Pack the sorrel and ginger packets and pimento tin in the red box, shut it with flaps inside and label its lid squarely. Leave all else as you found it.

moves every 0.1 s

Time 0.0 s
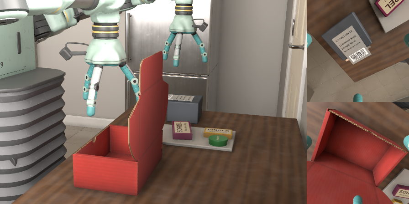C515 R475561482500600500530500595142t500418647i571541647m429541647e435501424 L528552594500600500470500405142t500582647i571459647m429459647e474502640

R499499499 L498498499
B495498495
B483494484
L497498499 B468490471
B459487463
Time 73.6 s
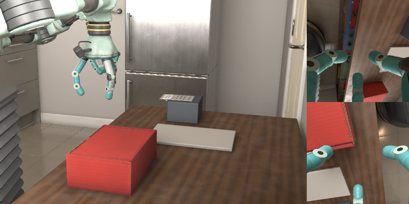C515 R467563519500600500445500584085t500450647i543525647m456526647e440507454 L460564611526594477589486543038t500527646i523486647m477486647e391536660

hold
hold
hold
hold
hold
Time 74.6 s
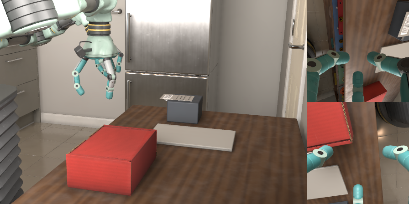C515 R467563520500600500444500583085t500450647i543525647m456526647e440507455 L468567612543587477588465532032t500525646i520488646m480488646e387539661

R499499500 L552517497513520453500t500500501i499500500m501500500
L555518496517518452500t500497499i496502499m504503499
L558520494519516452500t500500501i502499502m498499502
L555526493519512457500t500498499i498501499m502501499
L548533492517510463500t500501501i502499501m498498501
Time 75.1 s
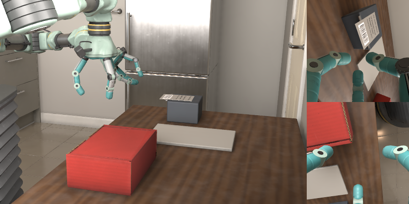C515 R467563520500600500444500583085t500450647i543525647m456526647e440507455 L491574611581554477556417502027t500522646i518489646m482490646e384548662

L534537493512506475500
L521537494t500501501
L510527496
L504515497m499500500
Li501500500
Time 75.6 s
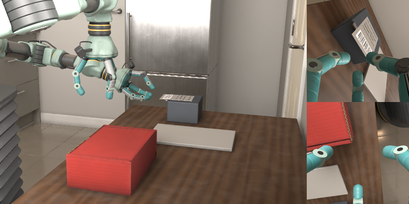C515 R467563520500600500444500583085t500450647i543525647m456526647e440507455 L500586609590538478537407491029t500523647i519489646m481488647e387559659

hold
hold
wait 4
L499498500
hold
hold
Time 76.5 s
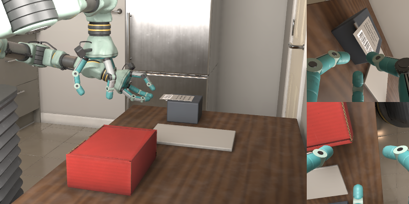C515 R467563520500600500444500583085t500450647i543525647m456526647e440507455 L500586609590538478537407491030t500523647i520489646m480489646e387560659

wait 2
L505501497
L511503496e513504494
L518505494e519505491
L522505493
L522503493500500499500
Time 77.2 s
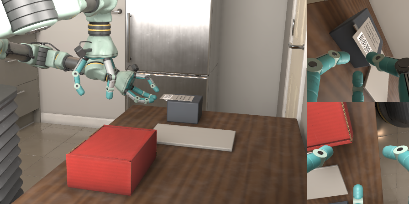C515 R467563520500600500444500583085t500450647i543525647m456526647e440507455 L505588608590538478537407491030t500523647i520489646m480489646e391561657

L520501493
L516500495
L513498496
L508498497
hold
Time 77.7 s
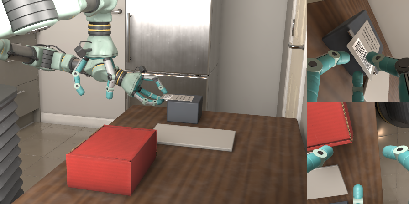C515 R467563520500600500444500583085t500450647i543525647m456526647e440507455 L512589607590537478536407491030t500523647i520489646m480489646e396562654

L501498498
hold
hold
hold
Rt500504500i497498500m503498500 Lt500495500i497502500m503502500
Rt500512500i490494500m510494500 Li496502500m504502500
